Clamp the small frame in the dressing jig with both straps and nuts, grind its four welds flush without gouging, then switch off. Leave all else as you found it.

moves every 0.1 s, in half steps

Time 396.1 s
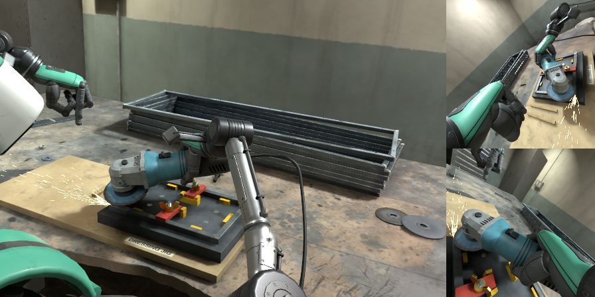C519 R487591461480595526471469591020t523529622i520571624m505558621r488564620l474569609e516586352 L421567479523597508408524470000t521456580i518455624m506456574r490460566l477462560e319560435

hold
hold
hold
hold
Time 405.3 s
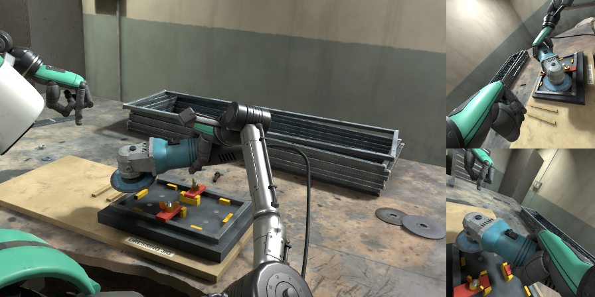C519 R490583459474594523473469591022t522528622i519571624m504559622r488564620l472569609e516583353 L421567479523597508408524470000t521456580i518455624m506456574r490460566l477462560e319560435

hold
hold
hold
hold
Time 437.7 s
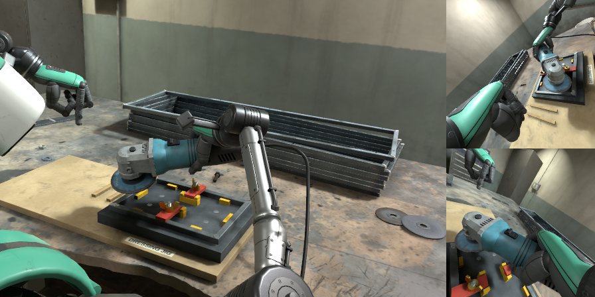C519 R491583459475593526473467591021t522529622i520571624m504558622r488564620l473568609e517584352 L421567479523597508408524470000t521456580i518455624m506456574r490460566l477462560e319560436

hold
hold
hold
hold
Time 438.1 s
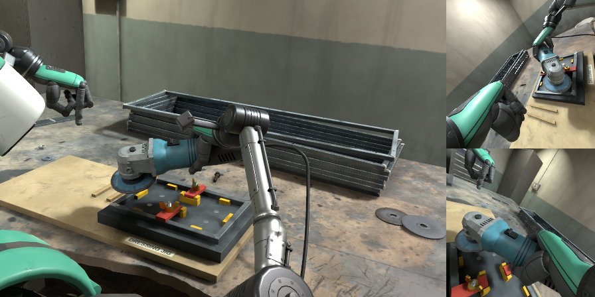C519 R491583459475593526473467591021t522529622i520571624m504558622r488564620l473568609e517584352 L421567479523597508408524470000t521456580i518455624m506456574r490460566l477462560e319560436

hold
hold
hold
hold
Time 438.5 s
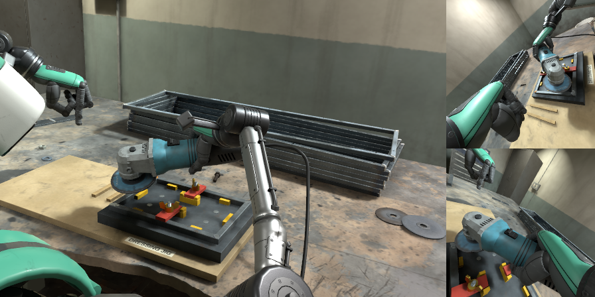C519 R491583459475593526473467591021t522529622i520571624m504558622r488564620l473568609e517584352 L421567479523597508408524470000t521456580i518455624m506456574r490460566l477462560e319560436

hold
hold
hold
hold
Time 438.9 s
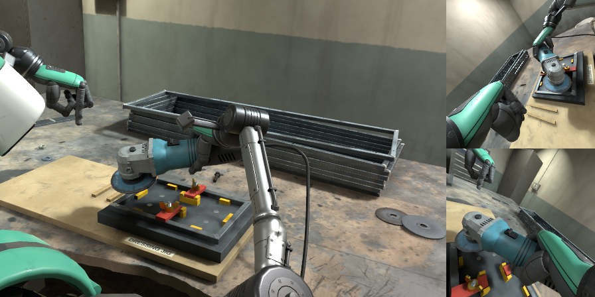C519 R491583459475593526473467591021t522529622i520571624m504558622r488564620l473568609e517584352 L421567479523597508408524470000t521456580i518455624m506456574r490460566l477462560e319560436

hold
hold
hold
hold
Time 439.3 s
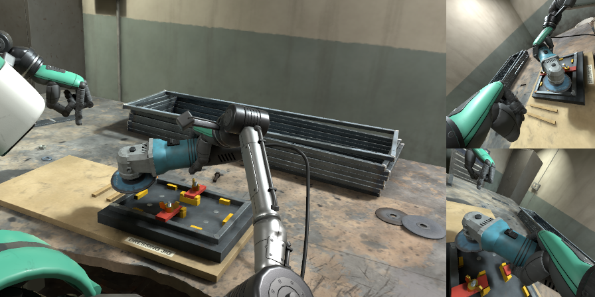C519 R491583459475593526473467591021t522529622i520571624m504558622r488564620l473568609e517584352 L421567479523597508408524470000t521456580i518455624m506456574r490460566l477462560e319560436

hold
hold
hold
hold
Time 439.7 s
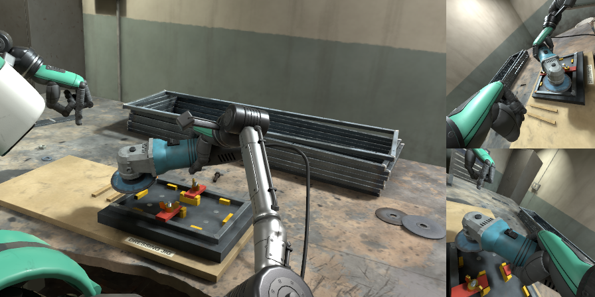C519 R491583459475593526473467591021t522529622i520571624m504558622r488564620l473568609e517584352 L421567479523597508408524470000t521456580i518455624m506456574r490460566l477462560e319560436

hold
hold
hold
hold
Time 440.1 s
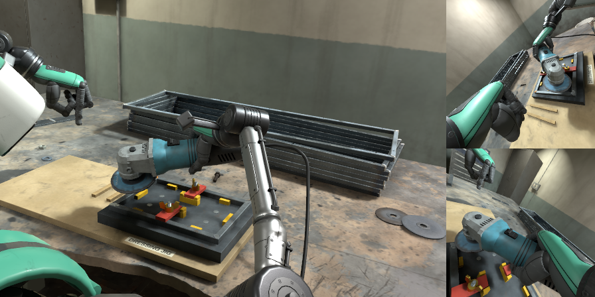C519 R491583459475593526473467591021t522529622i520571624m504558622r488564620l473568609e517584352 L421567479523597508408524470000t521456580i518455624m506456574r490460566l477462560e319560436

hold
Rt503535485l501499500
hold
hold
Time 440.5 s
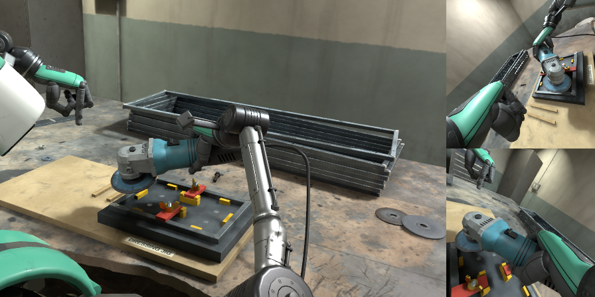C519 R491583459475593526473467591021t523529622i520571624m504558622r488564620l474569609e517584352 L421567479523597508408524470000t521456580i518455624m506456574r490460566l477462560e319560436

hold
hold
hold
hold
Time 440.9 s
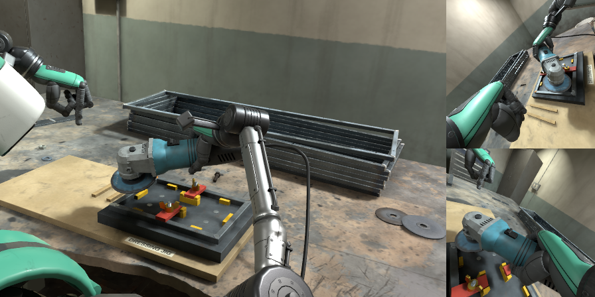C519 R491583459475593526473467591021t523529622i520571624m504558622r488564620l474569609e517584352 L421567479523597508408524470000t521456580i518455624m506456574r490460566l477462560e319560436

hold
hold
hold
hold
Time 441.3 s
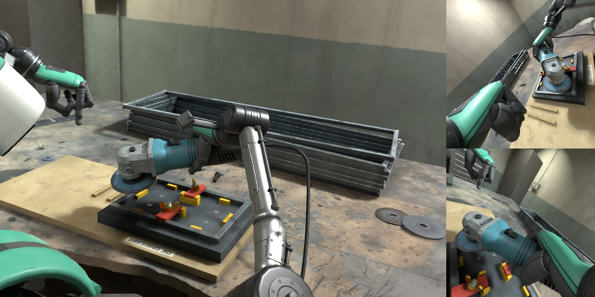C519 R491583459475593526473467591021t523529622i520571624m504558622r488564620l474569609e517584352 L421567479523597508408524470000t521456580i518455624m506456574r490460566l477462560e319560436

hold
hold
hold
hold
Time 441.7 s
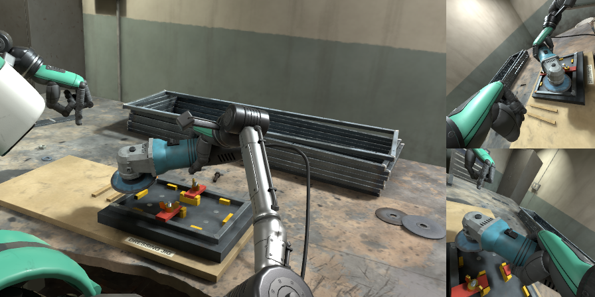C519 R491583459475593526473467591021t523529622i520571624m504558622r488564620l474569609e517584352 L421567479523597508408524470000t521456580i518455624m506456574r490460566l477462560e319560436

hold
hold
hold
Rl499498500
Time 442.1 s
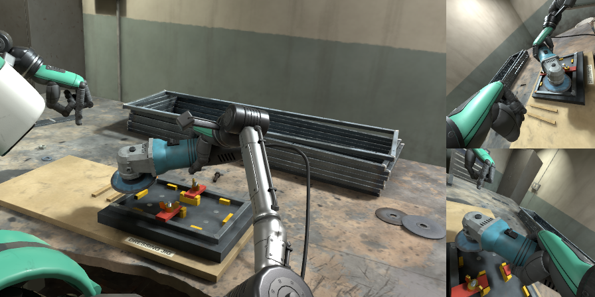C519 R491583459475593526473467591021t523529622i520571624m504558622r488564620l474569609e517584352 L421567479523597508408524470000t521456580i518455624m506456574r490460566l477462560e319560436

hold
hold
hold
hold
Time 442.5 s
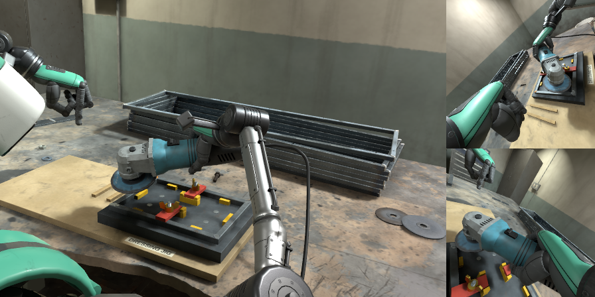C519 R491583459475593526473467591021t523529622i520571624m504558622r488564620l473568609e517584352 L421567479523597508408524470000t521456580i518455624m506456574r490460566l477462560e319560436

hold
hold
hold
hold
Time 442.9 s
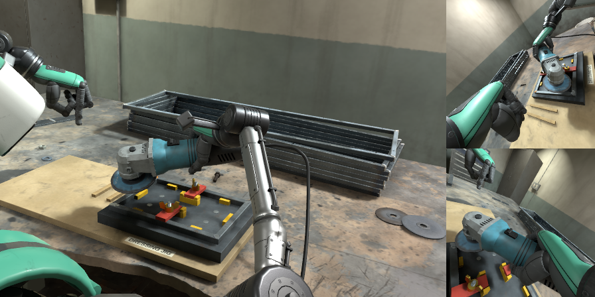C519 R491583459475593526473467591021t523529622i520571624m504558622r488564620l473568609e517584352 L421567479523597508408524470000t521456580i518455624m506456574r490460566l477462560e319560436

hold
hold
hold
hold
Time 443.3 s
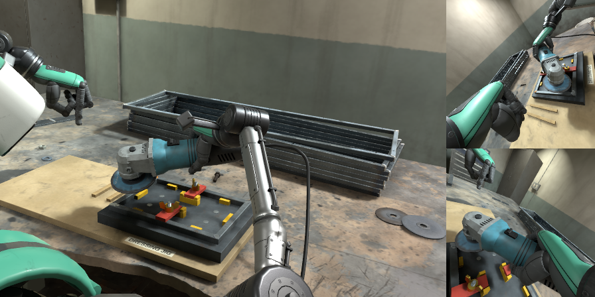C519 R491583459475593526473467591021t523529622i520571624m504558622r488564620l473568609e517584352 L421567479523597508408524470000t521456580i518455624m506456574r490460566l477462560e319560436

hold
hold
hold
hold
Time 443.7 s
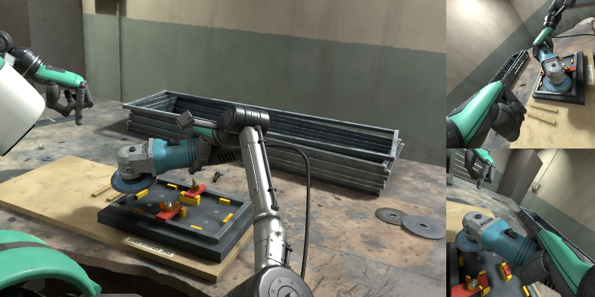C519 R491583459475593526473467591021t523529622i520571624m504558622r488564620l473568609e517584352 L421567479523597508408524470000t521456580i518455624m506456574r490460566l477462560e319560436

hold
hold
hold
hold
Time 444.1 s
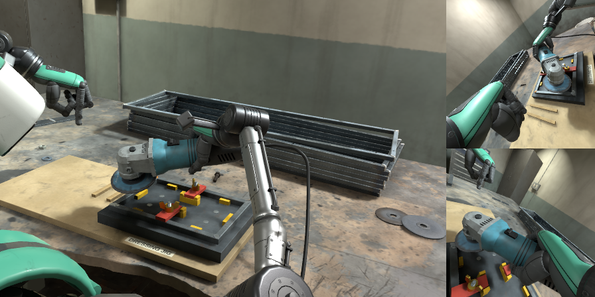C519 R491583459475593526473467591021t523529622i520571624m504558622r488564620l473568609e517584352 L421567479523597508408524470000t521456580i518455624m506456574r490460566l477462560e319560436

hold
hold
hold
hold
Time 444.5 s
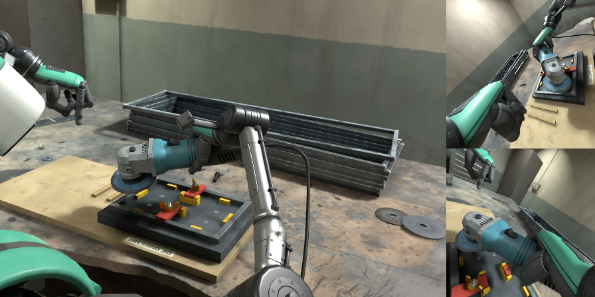C519 R491583459475593526473467591021t523529622i520571624m504558622r488564620l473568609e517584352 L421567479523597508408524470000t521456580i518455624m506456574r490460566l477462560e319560436

hold
hold
hold
hold
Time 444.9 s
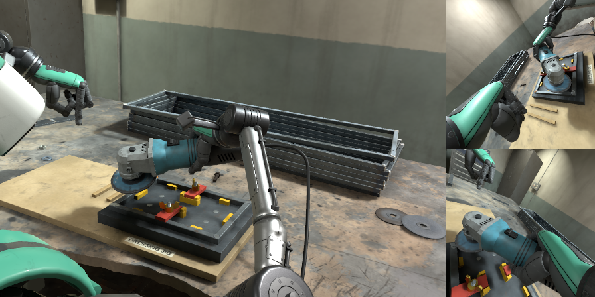C519 R491583459475593526473467591021t523529622i520571624m504558622r488564620l473568609e517584352 L421567479523597508408524470000t521456580i518455624m506456574r490460566l477462560e319560436

hold
hold
hold
hold
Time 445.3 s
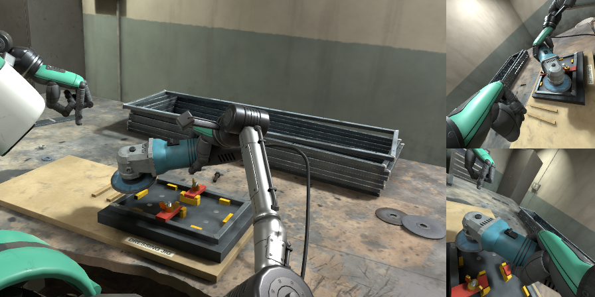C519 R491583459475593526473467591021t523529622i520571624m504558622r488564620l473568609e517584352 L421567479523597508408524470000t521456580i518455624m506456574r490460566l477462560e319560436

hold
hold
hold
hold
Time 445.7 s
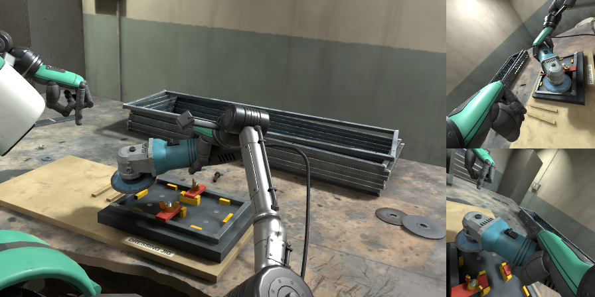C519 R491583459475593526473467591021t523529622i520571624m504558622r488564620l473568609e517584352 L421567479523597508408524470000t521456580i518455624m506456574r490460566l477462560e319560436

hold
hold
hold
Rt501535484
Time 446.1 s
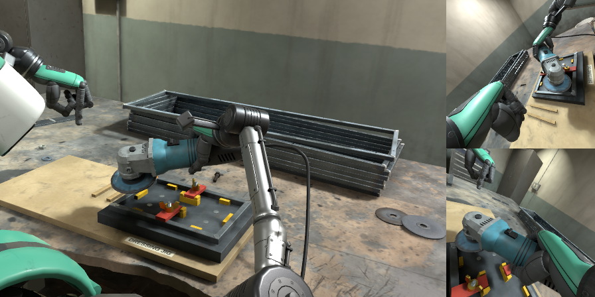C519 R491583459475593526473467591021t523529622i520571624m504558622r488564620l473568609e517584352 L421567479523597508408524470000t521456580i518455624m506456574r490460566l477462560e319560436

hold
hold
hold
hold
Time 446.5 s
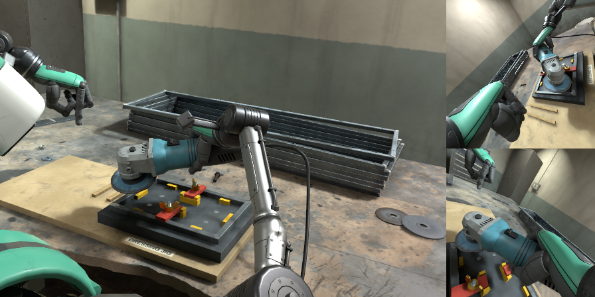C519 R491583459475593526473467591021t522529622i520571624m504558622r488564620l473568609e517584352 L421567479523597508408524470000t521456580i518455624m506456574r490460566l477462560e319560436

hold
hold
hold
hold
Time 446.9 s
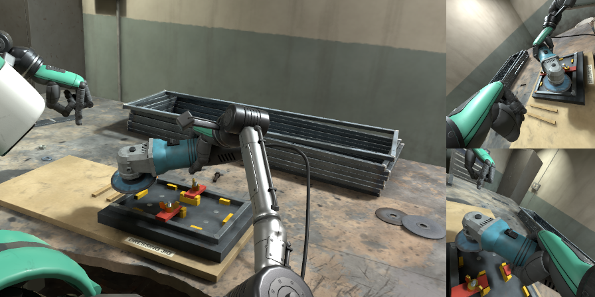C519 R491583459475593526473467591021t522529622i520571624m504558622r488564620l473568609e517584352 L421567479523597508408524470000t521456580i518455624m506456574r490460566l477462560e319560436

hold
hold
hold
hold
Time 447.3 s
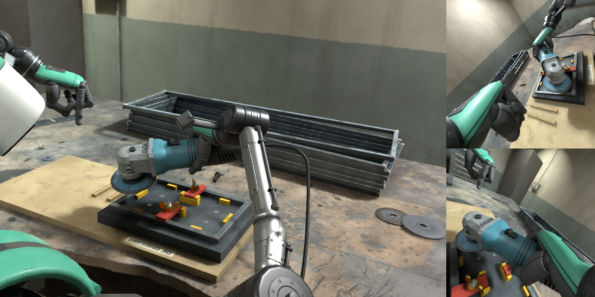C519 R491583459475593526473467591021t522529622i520571624m504558622r488564620l473568609e517584352 L421567479523597508408524470000t521456580i518455624m506456574r490460566l477462560e319560436

hold
hold
hold
hold
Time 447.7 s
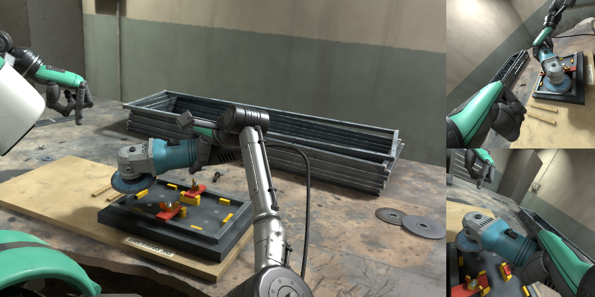C519 R491583459475593526473467591021t522529622i520571624m504558622r488564620l473568609e517584352 L421567479523597508408524470000t521456580i518455624m506456574r490460566l477462560e319560436

hold
hold
hold
hold
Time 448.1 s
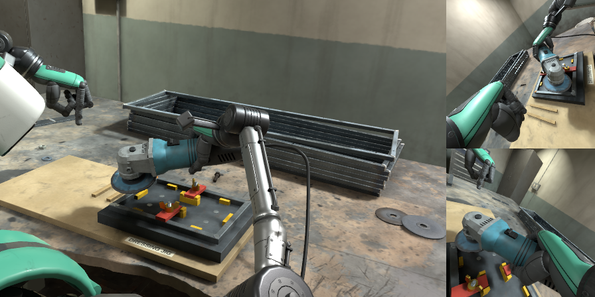C519 R491583459475593526473467591021t522529622i520571624m504558622r488564620l473568609e517584352 L421567479523597508408524470000t521456580i518455624m506456574r490460566l477462560e319560436

hold
hold
hold
hold
